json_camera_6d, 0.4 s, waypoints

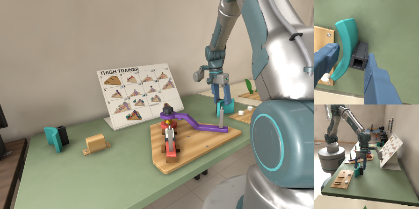R 320 -20 859, 19 91 36, -49 -23 84, 52. Base. Camera 321, -7 -95 -29
{"arm": {"position": [0.320, -0.020, 0.859], "rotation": [-0.851, 0.337, -0.402, -0.488, -0.226, 0.843], "gripper": 0.052}, "base": [0.000, 0.000, 0.000]}

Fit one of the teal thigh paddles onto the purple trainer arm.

{"arm": {"position": [0.320, -0.020, 0.857], "rotation": [-0.851, 0.338, -0.402, -0.488, -0.227, 0.843], "gripper": 0.012}, "base": [0.000, 0.000, 0.000]}
